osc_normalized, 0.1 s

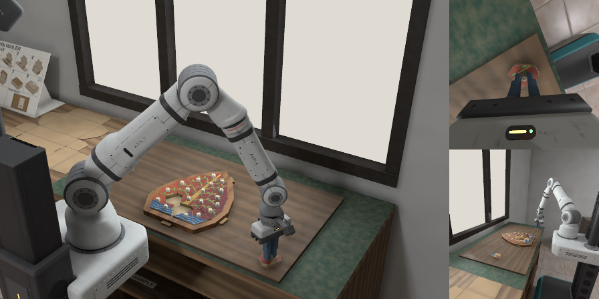R 361 -395 780, 0 0 -100, -92 40 0, 13. Base. Camera -787 -958 1849, 74 46 -49, 53 -85 0

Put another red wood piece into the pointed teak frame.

[0.000, 0.004, 0.025, 0.000, 0.000, 0.000, 0.88, 0.000, 0.000, 0.000]
